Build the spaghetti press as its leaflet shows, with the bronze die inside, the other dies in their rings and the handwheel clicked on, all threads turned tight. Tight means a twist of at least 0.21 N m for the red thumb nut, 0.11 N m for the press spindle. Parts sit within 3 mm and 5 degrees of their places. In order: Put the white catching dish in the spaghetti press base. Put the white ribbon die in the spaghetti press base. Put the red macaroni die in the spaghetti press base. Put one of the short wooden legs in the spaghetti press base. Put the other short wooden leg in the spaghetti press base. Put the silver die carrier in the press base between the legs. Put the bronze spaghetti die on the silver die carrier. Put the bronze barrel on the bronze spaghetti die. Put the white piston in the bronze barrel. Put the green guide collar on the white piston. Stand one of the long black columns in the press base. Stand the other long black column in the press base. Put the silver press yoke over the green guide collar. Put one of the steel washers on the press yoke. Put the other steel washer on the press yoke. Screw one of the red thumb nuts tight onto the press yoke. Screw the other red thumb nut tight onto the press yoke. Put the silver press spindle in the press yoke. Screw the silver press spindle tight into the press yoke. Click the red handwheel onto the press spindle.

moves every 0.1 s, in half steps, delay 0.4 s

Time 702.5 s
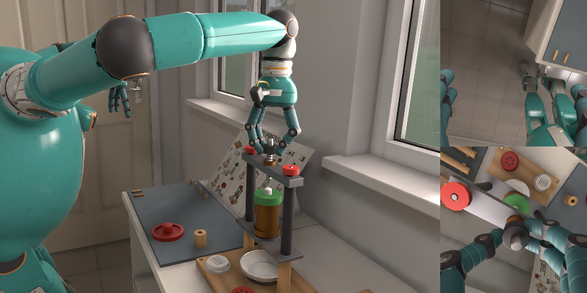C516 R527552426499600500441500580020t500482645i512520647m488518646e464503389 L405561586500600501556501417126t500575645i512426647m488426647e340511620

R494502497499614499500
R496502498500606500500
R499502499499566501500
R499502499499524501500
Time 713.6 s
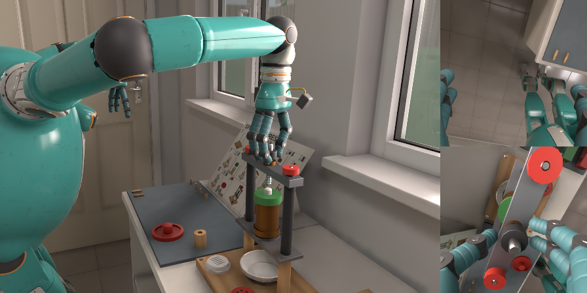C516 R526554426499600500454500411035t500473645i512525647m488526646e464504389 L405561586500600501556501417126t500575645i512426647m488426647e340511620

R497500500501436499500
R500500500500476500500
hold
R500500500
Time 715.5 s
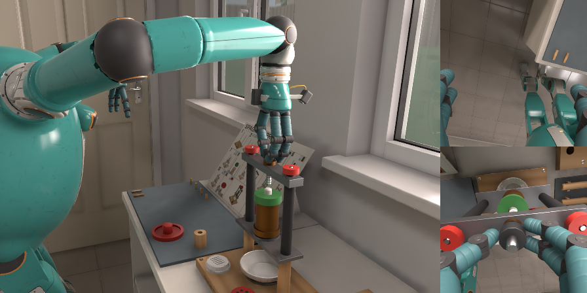C516 R526554426499600500531500405023t500477645i512517646m488517646e464504389 L405561586500600501556501417126t500575645i512426647m488426647e340511620

R503502500499608499500e500494503
R504502499499612499500t500515495i500488496m500488496
R504502499499616499500t500517493i500487495m500486494
R506502497499616499500t500519492i500485494m500485493
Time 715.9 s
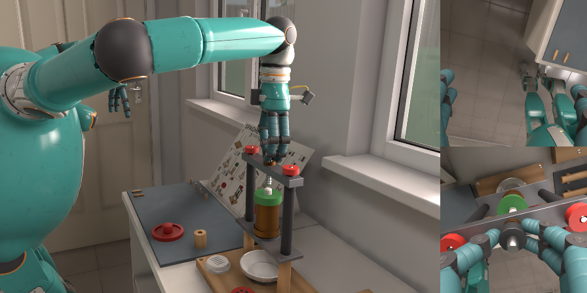C516 R526554426499600500499499400021t500478645i512516646m488516646e464504389 L405561586500600501556501417126t500575645i512426647m488426647e340511620

R506502497499614499500
R506502497499614499500t500518493m500484494
R506502495499612499500
R506502495499614499500
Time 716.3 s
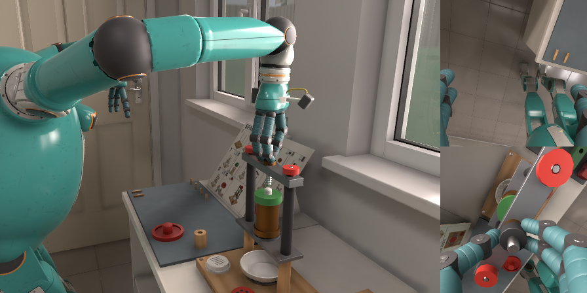C516 R526555427499600500418499442020t500479644i512516646m488516646e464504389 L405561586500600501556500417126t500575645i512426647m488426647e340511620

R505502493497614500500
R505502493497616500500
R503502492497614500500
R503502492497612497500
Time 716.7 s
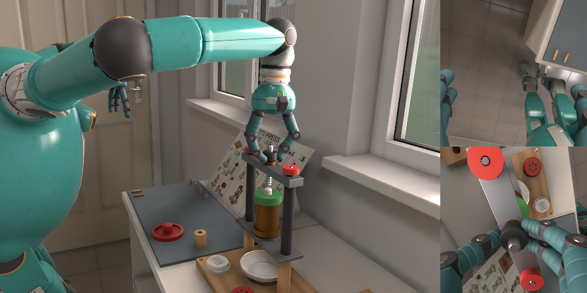C516 R526555427499600500401499510020t500479644i512517646m488517646e464504389 L405561586500600501556500417126t500575645i512426647m488426647e340511620

R502502493497614497500
R500502492497608500500
R500500492499568501500
R502500493497526500500
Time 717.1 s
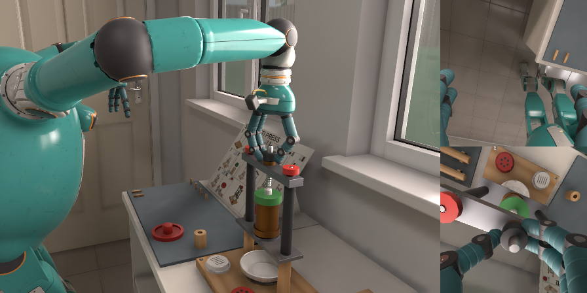C516 R526556426499600500441499581020t500480644i512517646m488517646e464504389 L405561586500600501556500417126t500575645i512426647m488426647e340511620

hold
hold
R500500492500524500500
R500500492499544501500
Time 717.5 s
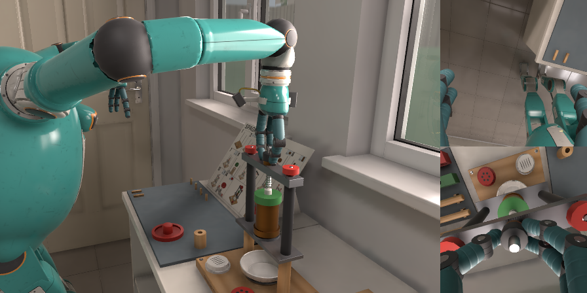C516 R526556426499600500488500599020t500480644i512517646m488517646e464504389 L405561586500600501556500417126t500575645i512426647m488426647e340511620

R500500492497534500500
hold
hold
R500500492497534500500t500516493i500483493m500483493
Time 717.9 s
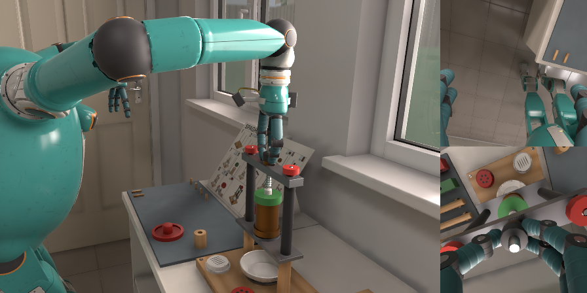C516 R526556426499600501506500600020t500480644i512517646m488517646e464504389 L405561586500600501556500417126t500575645i512426647m488426647e340511620

R499500493497560500500e499492501
R499500493497546500500
hold
hold
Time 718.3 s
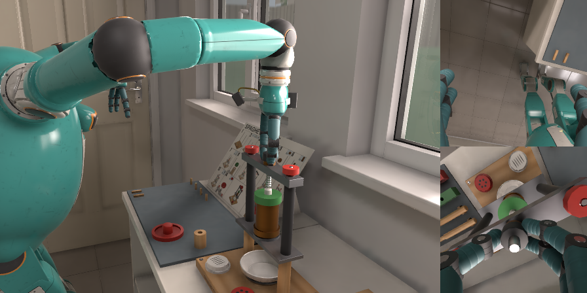C516 R526556426499600500517500599020t500480644i512517646m488517646e463504388 L405561586500600501556500417126t500575645i512426647m488426647e340511620

hold
R503498492t500512496i500488496m500485495
Rt500504499i500496499m500495499
R503496492t500499500i500501500m500501500
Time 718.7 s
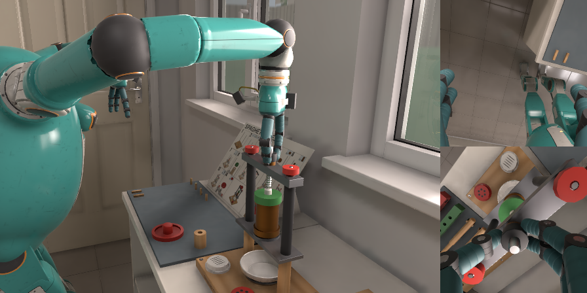C516 R526556426499600500535500594020t500480644i512516646m488518646e463503388 L405561586500600501556500417126t500575645i512426647m488426647e340511620

R503492492t500498500i500502500m500502500
R505478493t500496499i500502499m500502499
R502462496t500495500i500502499m500502499
R496456501i500505499m500506500
R484460506500498500500t500497501m500505500
R461476517500494500500t500498501
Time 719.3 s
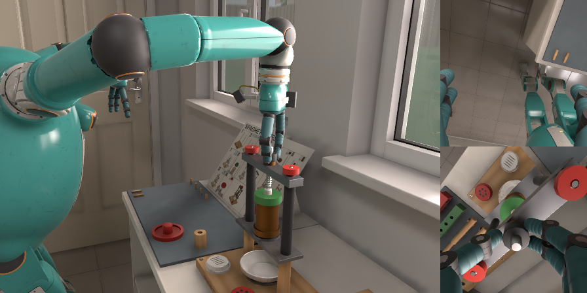C516 R526553426499600500536501593028t500477644i512523647m488522647e463503389 L405561586500600501556501417126t500575645i512426647m488426647e340511620

R442492526500488500500t500498501
R431510537500478500500
R428526543500466500500
R427546548501458501500
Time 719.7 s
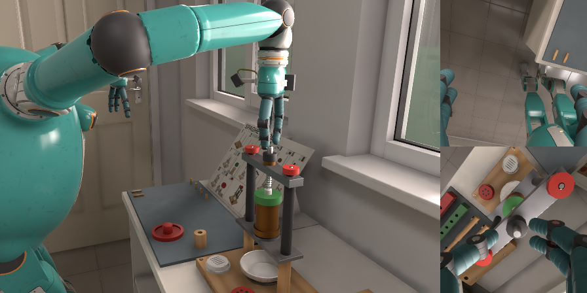C516 R520546428499600500533501594037t500473645i512527646m488527647e462501388 L405561586500600501556501417126t500575645i512426647m488426647e340511620

R431560553501452501500
R436568554501450501500
R440572553501450501500
R441574552501450501500
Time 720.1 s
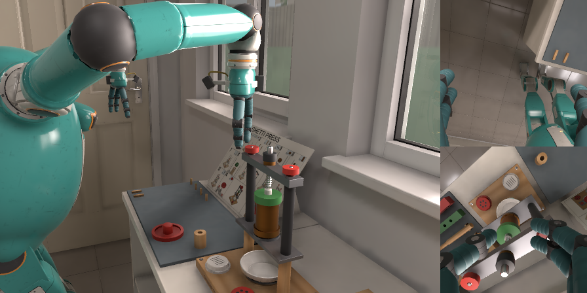C516 R507551437500600499512501599038t500472645i512527646m488527647e457499384 L405561586500600501556501417126t500575645i512426647m488426647e340511620

R443576553501450501500
R443576553501450501500
R444574552501450501500
R446576553503450500500e543532534
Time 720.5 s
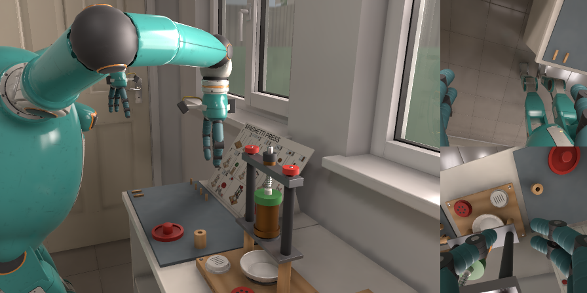C516 R495567448500600499475501597038t500472645i512527646m488527647e459501385 L405561586500600501556501417126t500575645i512426647m488426647e340511620

R447576552503452500500e542536537
R449576550501452499500e545544543
R449578550501452499500e546554550
R450574549501464501500e543556555
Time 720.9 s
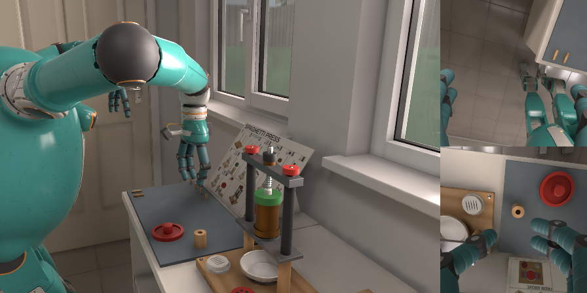C516 R482586461500600499438501578038t500472645i512527646m488527647e467507391 L405561586500600501556501417126t500575645i512426647m488426647e340511620

R453570546501474501500e538560555
R463556537
R472540526501496499500
R487520512
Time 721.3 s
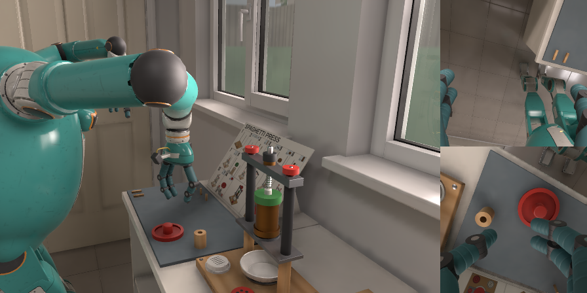C516 R471602472500600499417501556038t500472645i512527646m488527647e477518402 L405561586500600501556501417126t500575645i512426647m488426647e340511620

hold
R500500500
hold
R500502500
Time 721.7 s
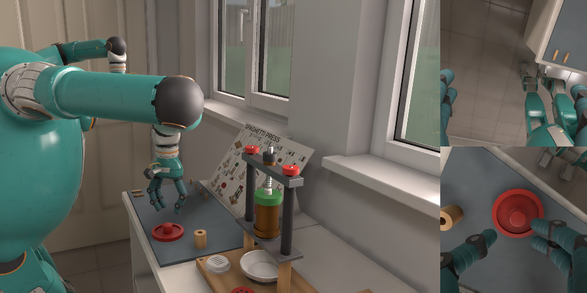C516 R466610477501600499415501552038t500472645i512527646m488527647e481527409 L405561586500600501556501417126t500575645i512426647m488426647e340511620

R499518501501500501500
R497534503
R497544503501498501500
R499548501
R499544501
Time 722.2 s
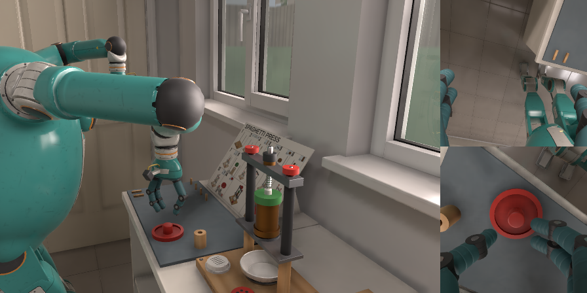C516 R466611477500600500415500553038t500472645i512527646m488527647e481528409 L405561586500600501556501417126t500575645i512426647m488426647e340511620

R500534500
R500518500
hold
hold
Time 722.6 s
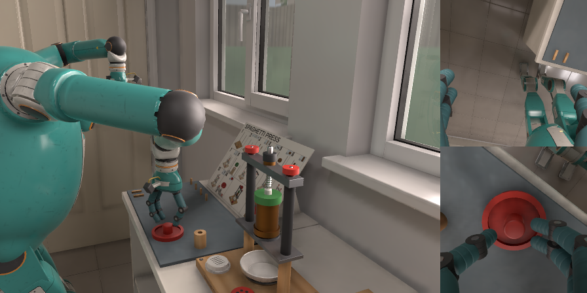C516 R466621477500600500414500552038t500472645i512527646m488527647e481534411 L405561586500600501556501417126t500575645i512426647m488426647e340511620

R500500500
Rt500504500i500497500m500496500
Rt500505500i500496500m500495500
Ri500496500m500495500
Rt500505500i500496500m500495500
Rt500505500i500496500m500495500
